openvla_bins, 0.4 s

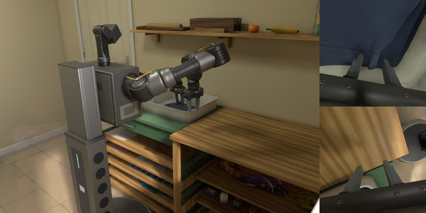R 195 13 1608, 4 94 34, -82 22 -53, 48. L 149 -37 2052, 13 90 43, -64 -25 73, 44. Base. Camera 704, -4 -94 -34

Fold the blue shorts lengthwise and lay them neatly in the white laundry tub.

128 128 128 128 128 128 112 128 128 128 129 128 127 69 128 128 128
